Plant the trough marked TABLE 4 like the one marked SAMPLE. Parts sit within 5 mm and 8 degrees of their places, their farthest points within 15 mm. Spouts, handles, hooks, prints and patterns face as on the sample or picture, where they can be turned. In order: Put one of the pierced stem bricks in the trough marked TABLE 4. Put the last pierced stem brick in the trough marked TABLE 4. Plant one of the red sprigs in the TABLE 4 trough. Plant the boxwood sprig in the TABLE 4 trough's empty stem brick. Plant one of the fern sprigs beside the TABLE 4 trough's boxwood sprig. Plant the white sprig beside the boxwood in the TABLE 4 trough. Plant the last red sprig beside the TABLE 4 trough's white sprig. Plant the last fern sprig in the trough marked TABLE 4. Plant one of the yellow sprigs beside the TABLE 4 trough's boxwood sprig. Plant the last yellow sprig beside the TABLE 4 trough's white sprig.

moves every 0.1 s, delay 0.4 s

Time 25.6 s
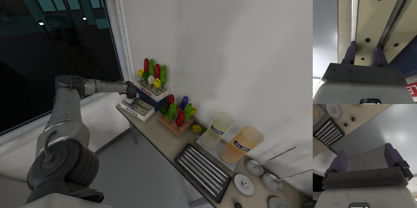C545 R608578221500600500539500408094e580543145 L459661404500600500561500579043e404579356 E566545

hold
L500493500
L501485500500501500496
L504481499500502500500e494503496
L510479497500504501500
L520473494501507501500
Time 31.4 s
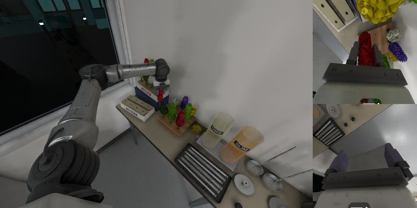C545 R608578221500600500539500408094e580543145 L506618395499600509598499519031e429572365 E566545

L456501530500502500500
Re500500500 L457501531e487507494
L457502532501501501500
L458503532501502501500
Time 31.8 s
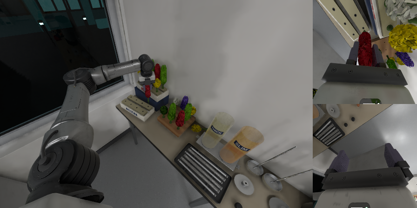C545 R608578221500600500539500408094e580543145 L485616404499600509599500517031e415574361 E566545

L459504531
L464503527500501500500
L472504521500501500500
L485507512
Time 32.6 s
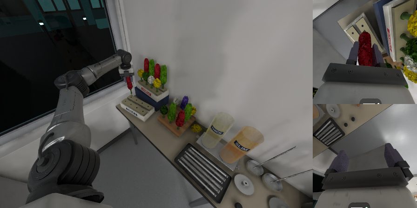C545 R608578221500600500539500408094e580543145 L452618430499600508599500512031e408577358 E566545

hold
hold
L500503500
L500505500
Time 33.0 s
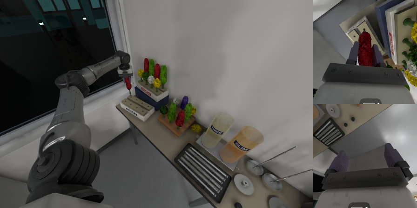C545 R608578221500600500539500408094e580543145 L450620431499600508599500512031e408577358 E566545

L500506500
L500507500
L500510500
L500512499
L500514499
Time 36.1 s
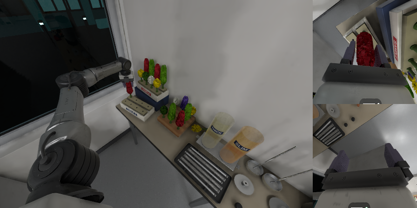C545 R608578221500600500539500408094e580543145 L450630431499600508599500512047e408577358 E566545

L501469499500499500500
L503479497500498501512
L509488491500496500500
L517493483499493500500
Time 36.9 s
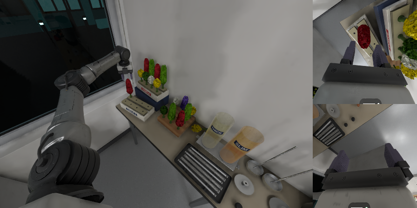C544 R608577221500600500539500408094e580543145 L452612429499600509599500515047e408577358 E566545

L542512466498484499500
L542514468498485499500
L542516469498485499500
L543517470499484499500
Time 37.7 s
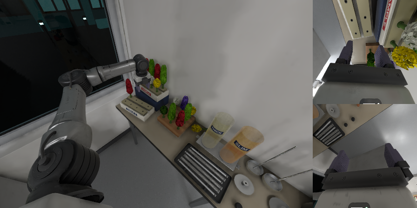C545 R608577221500600500539500408094e580543145 L483618402498600504584499554059e413575360 E566545

L539517475499485499500
L532515480499487498500
L520514487499492499500
L510510493499496500500
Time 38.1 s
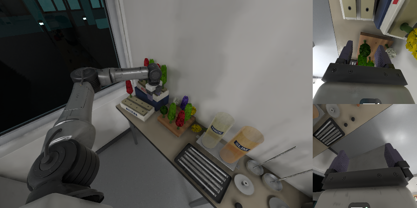C545 R608577221500600500539500408094e580543145 L501625389499600502569500572059e424574364 E566545

L504505497
hold
hold
hold
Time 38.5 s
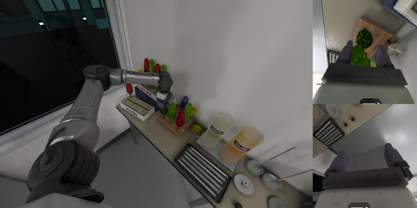C545 R608577221500600500539500408094e580543145 L514632380500600500555500584059e435572366 E566545

hold
L500507501
L500514501
L500523500
L500528500
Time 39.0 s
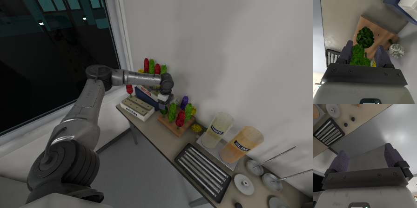C545 R608577221500600500539500408094e580543145 L515633380500600500554500584059e436572366 E566545

L499527500
L500523500500500499492
L500518500
L500514500
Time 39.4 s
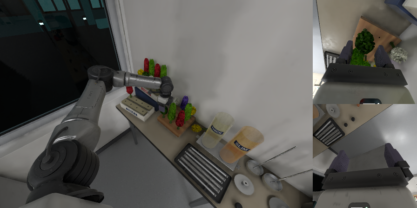C545 R608577221500600500539500408094e580543145 L515641380499600500554501584059e437573366 E566545

L500508500
hold
L500500500500500500492
hold
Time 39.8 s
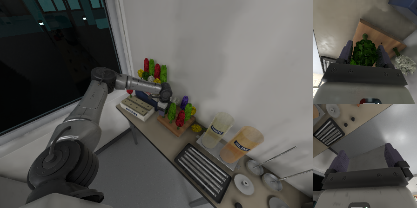C545 R608577221500600500539500408094e580543145 L515650380500600500554500584059e439576366 E566545

hold
L500500500500500500492
hold
hold
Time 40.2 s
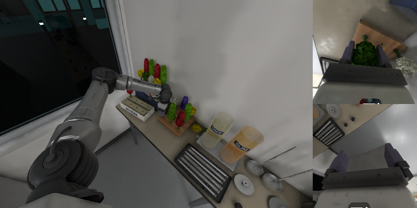C545 R608577221500600500539500408094e580543145 L515651380500600500554500584050e440576366 E566545

L500500500500500500492
L500499500
L500491500
L500482500500500500492
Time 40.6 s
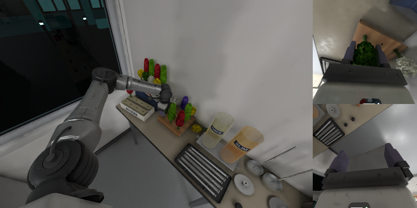C545 R608577221500600500539500408094e580543145 L515651380500600500554500584045e440576366 E566545

L500476500
Re500500500 L499475501500500500492e494492499
L494477504
L487481509
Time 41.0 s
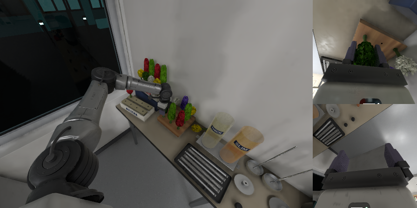C545 R608577221500600500539500408094e580543145 L515648380500600500554500584041e439576366 E566545

L474483516500501501492
L463483521500502501500
L455485523500502500500
L451489522500502500500
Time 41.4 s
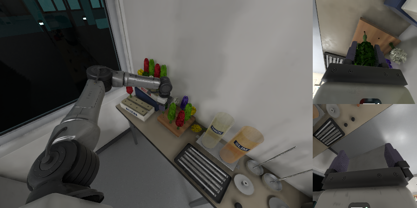C545 R608577221500600500539500408094e580543145 L514638381501600500554500584039e436573366 E566545

L449493521500502500500
L449497520500502500500
L448500520500502500500
L448502520500502500500e470509484
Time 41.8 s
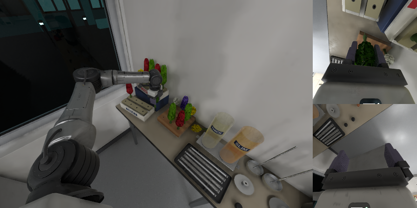C545 R608577221500600500539500408094e580543145 L498632390500600500556500583039e424574363 E566545

L449503520500502500500e474510485
L451504520500502500500
L458505517501502501500
L466506513501502501500
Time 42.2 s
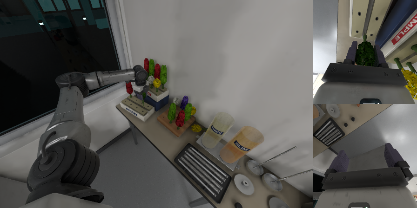C545 R608577221500600500539500408094e580543145 L476631399501600499559500581039e408577358 E566545

L480507508
L491508504
hold
L500502500
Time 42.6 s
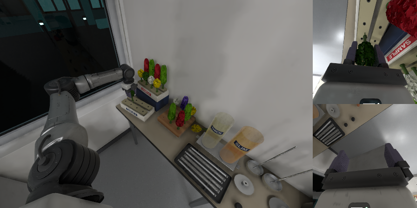C545 R608578221500600500539500408094e580543145 L457633407500600500561500579039e398580352 E566545

hold
hold
L500503500
L500506500
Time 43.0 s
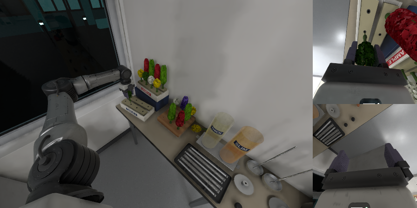C545 R608578221500600500539500408094e580543145 L453635409500600500562500579039e396581351 E566545

L500508500
L500509500
L500511500
L500515500
L500518499
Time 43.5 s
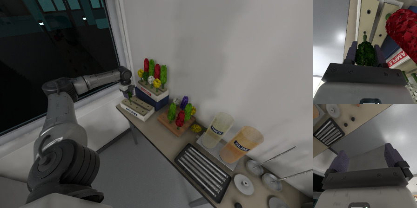C545 R608578221500600500539500408094e580543145 L453637409500600500562500579039e396580351 E566545

L500521498
L500522498
L500520498
L500515498
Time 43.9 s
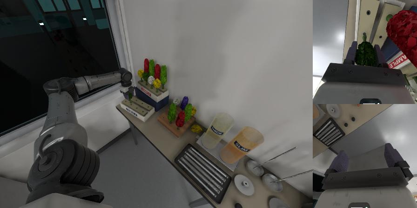C544 R608578221500600500539500408094e580543145 L453640409500600500562500579039e397580351 E566545

hold
hold
hold
L500503498500500499521
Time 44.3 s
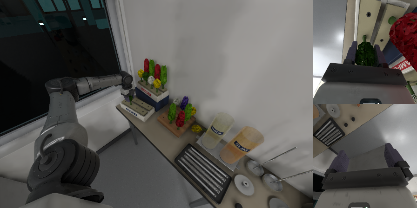C544 R608578221500600500539500408094e580543145 L453645409500600500562500579038e398580352 E566545

L500499498
hold
hold
hold
L500499500
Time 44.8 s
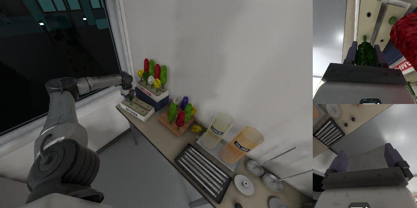C544 R608578221500600500539500408094e580543145 L453646409500600500562500579039e398580352 E566545

hold
hold
hold
L500491500e498502499
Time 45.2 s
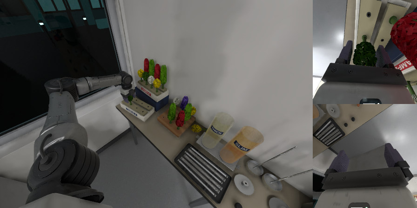C544 R608578221500600500539500408094e580543145 L453645409501600500562500579060e398580352 E566545

L500481500e497502498
L500471500e496502497
L501465500e497499498
L501470500e499501499
L502478499500500501492
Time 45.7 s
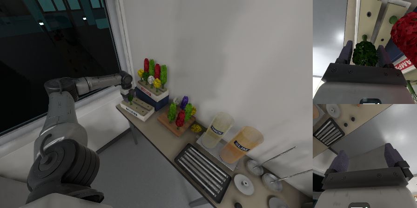C545 R608577221500600500539500408094e580543145 L453643409501600500562500579060e397580352 E566545

L512486494500502501500
L522491488500504501500
L534491482501505500500
L542491478501506501500
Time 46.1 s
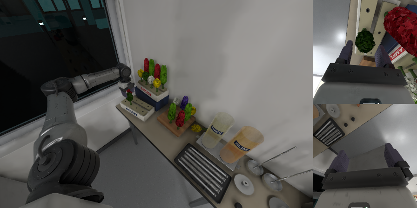C545 R608578221500600500539500408094e580543145 L453631409501600500562500579060e396581351 E566545

L547491476501507501495
L548491476501508501500
L547490476501508501500
L547489476501508501500
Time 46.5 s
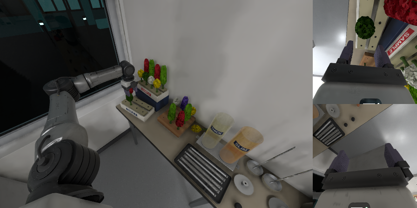C545 R608578221500600500539500408094e580544145 L462626404500600501565500576052e398580352 E566545

L547489476501508501500
L547489476501508501500
L547490475501508501500
L547491475501508501500
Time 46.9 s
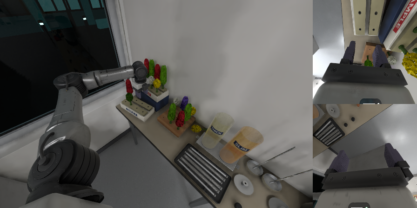C545 R608578221500600500539500408094e580543145 L481622393498600503573499568047e408577358 E566545

L547492475501508501500
L546493475501507500500
L542495477501507500500
L534497481501506501500e535492503
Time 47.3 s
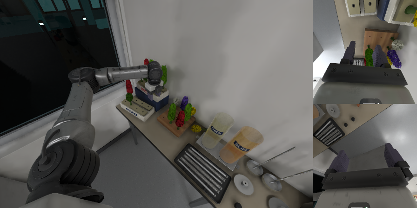C545 R608578221500600500539500408094e580543145 L501618382497600505581500559047e423573363 E566545

L522501487e523492501
L512503494500502500500e512496500
L504503498e504499500
Le501500500
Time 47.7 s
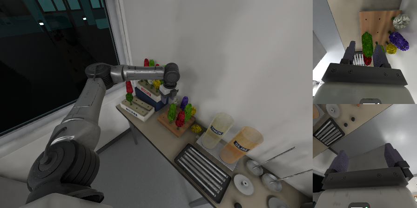C545 R608578221500600500539500408094e580543145 L520615371496600507587500550047e440570366 E566545

hold
hold
L500506500
L500514500
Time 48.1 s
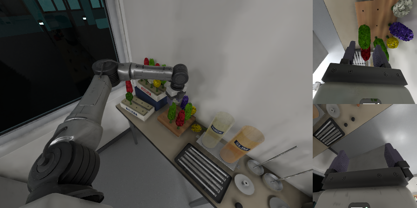C545 R608577221500600500539500408094e580543145 L527614368496600508589500546047e447566366 E566545

L500523500
L500528500
L500527500
L500523500500500500492
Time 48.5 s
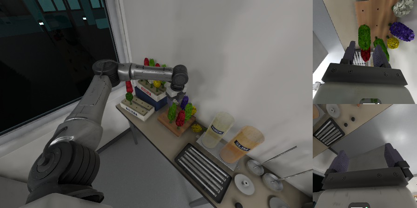C545 R608577221500600500539500408094e580543145 L527616368496600508589500546047e447567366 E566545

L500519500
L500515500
L500508500
L499503500500500500492
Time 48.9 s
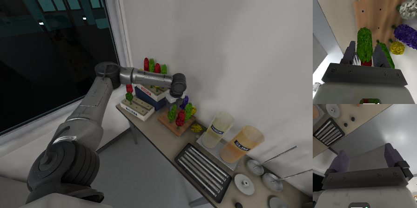C545 R608577221500600500539500408094e580543145 L527627368496600507589500546047e447570367 E566545

hold
hold
L499503500500500500492
hold
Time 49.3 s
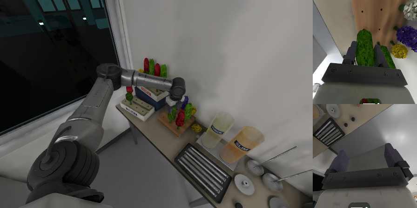C544 R608577221500600500539500408094e580543145 L527631368496600508589500546040e448571367 E566545

hold
L499503499500500500492
L499503499500500500492
L499501499
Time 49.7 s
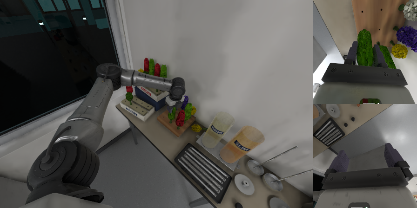C544 R608577221500600500539500408094e580543145 L527631368496600508589500546036e448571367 E566545

L499494500500500501492
L499485500
L500477500
L500474501500500500492
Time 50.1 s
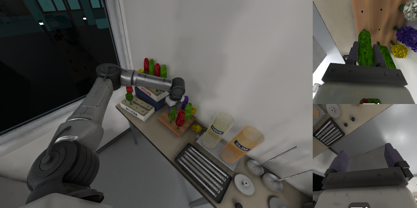C544 R608577221500600500539500408094e580543145 L527631368497600508589499546032e448571367 E566545

L496480503
L490487508
L480489516500501500500
L470489523
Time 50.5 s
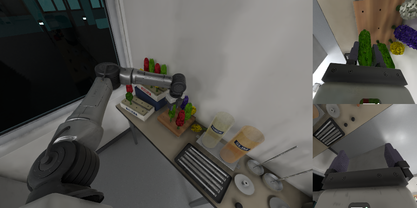C545 R608577221500600500539500408094e580543145 L526624368496600508589500546031e447570367 E566545

L463489528500501500500
L460488531500502500500e466501494
L460489532500502500500
L460490533
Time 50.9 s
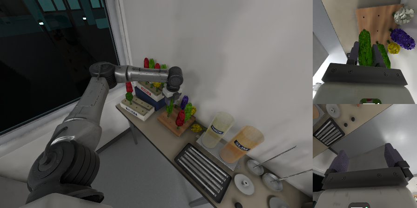C545 R608577221500600500539500408094e580543145 L521618373496600508589500545030e442569366 E566545

L460492532500501500500
L460493532500502500500
L462496530500502501500
L463499530
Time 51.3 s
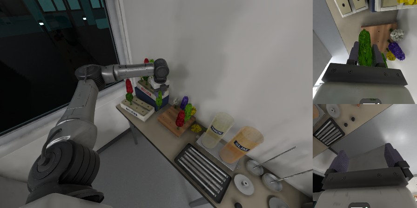C545 R608578221500600500539500408094e580543145 L504614386497600508590500543030e428571364 E566545

L462501530500502500500
L460502532
L459503533501502500500
L461504532
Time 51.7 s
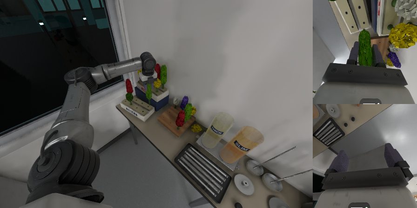C545 R608578221500600500539500408094e580543145 L488611400497600508591500541030e417574362 E566545

L468504526e494504496
L476505520500501500500e497504498
L486506512e499503498
L494507505
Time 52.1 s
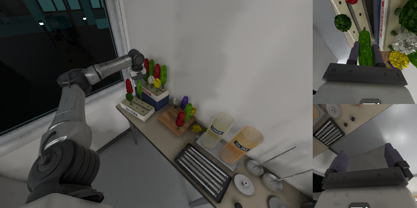C545 R608578221500600500539500408094e580543145 L471613414497600508592500539030e411575359 E566545

L499505501
hold
hold
hold
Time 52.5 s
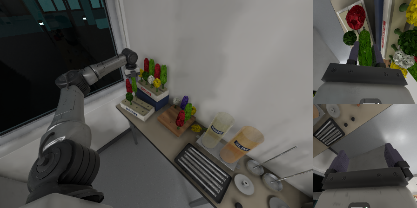C545 R608577221500600500539500408094e580543145 L462615422497600508593500538030e409576358 E566545

L501503500
L501506500
L501509500
L501510500
L501512500
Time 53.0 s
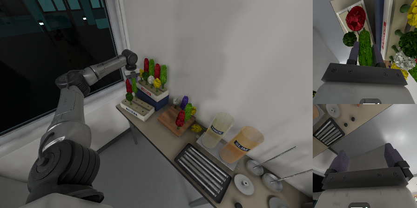C545 R608577221500600500539500408094e580543145 L462616422497600508593500538030e409576358 E566545

L500515500
L499519499
L499521498
L498521497
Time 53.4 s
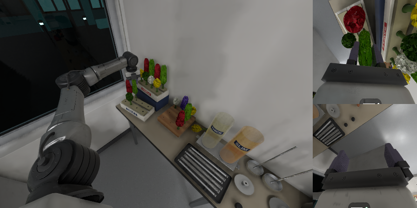C544 R608577221500600500539500408094e580543145 L463619422497600508593500538030e409576358 E566545

L499520498
L499515498
L499510498
hold
